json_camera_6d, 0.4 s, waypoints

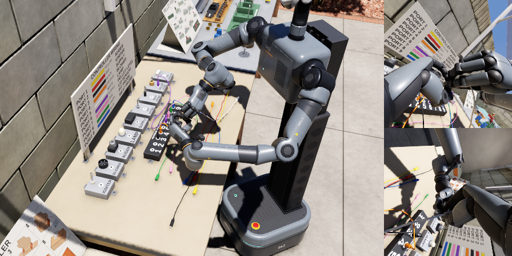R -26 -56 1746, -62 50 61, -20 65 -73, 5, tips 17 33 124, 24 56 125, 6 54 125, -13 40 65. L -42 -51 1767, 22 -67 71, 95 33 2, 0, tips 17 -34 107, 25 -56 109, 6 -45 64, -14 -43 57. Base. Camera 1361, 3 -75 -66
{"right": {"position": [-0.026, -0.056, 1.746], "rotation": [0.760, 0.578, 0.298, -0.204, 0.647, -0.735], "gripper": 0.005, "thumb": [0.017, 0.033, 0.124], "index": [0.024, 0.056, 0.125], "middle": [0.006, 0.054, 0.125], "ring": [-0.013, 0.040, 0.065]}, "left": {"position": [-0.042, -0.051, 1.767], "rotation": [0.243, -0.666, -0.706, 0.945, 0.325, 0.019], "gripper": 0.000, "thumb": [0.017, -0.034, 0.107], "index": [0.025, -0.056, 0.109], "middle": [0.006, -0.045, 0.064], "ring": [-0.014, -0.043, 0.057]}, "base": [0.000, 0.000, 0.000]}

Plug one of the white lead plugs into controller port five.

{"right": {"position": [-0.026, -0.056, 1.746], "rotation": [0.760, 0.578, 0.298, -0.204, 0.648, -0.734], "gripper": 0.000, "thumb": [0.018, 0.046, 0.120], "index": [0.024, 0.050, 0.122], "middle": [0.006, 0.047, 0.122], "ring": [-0.013, 0.040, 0.061]}, "left": {"position": [-0.042, -0.051, 1.767], "rotation": [0.243, -0.666, -0.705, 0.945, 0.325, 0.018], "gripper": 0.000, "thumb": [0.021, -0.045, 0.103], "index": [0.024, -0.047, 0.103], "middle": [0.006, -0.045, 0.064], "ring": [-0.013, -0.043, 0.056]}, "base": [0.000, 0.000, 0.000]}
